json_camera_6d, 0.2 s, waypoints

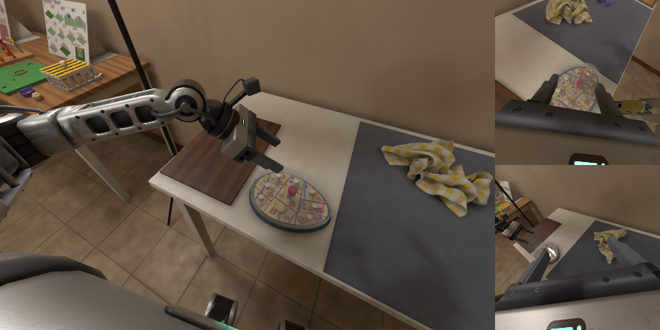R 471 1 120, -25 -37 90, 96 -21 18, 110. L 62 -25 425, 79 42 44, -4 76 -65, 70. Base. Head 17 49. Camera 476, 0 -65 -76
{"right": {"position": [0.471, 0.001, 0.120], "rotation": [-0.121, -0.907, -0.403, 0.962, -0.208, 0.179], "gripper": 0.110}, "left": {"position": [0.062, -0.025, 0.425], "rotation": [0.609, -0.498, -0.617, -0.036, 0.760, -0.649], "gripper": 0.070}, "base": [0.000, 0.000, 0.000], "head": [0.294, 0.860]}

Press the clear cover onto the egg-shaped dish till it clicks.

{"done": true}
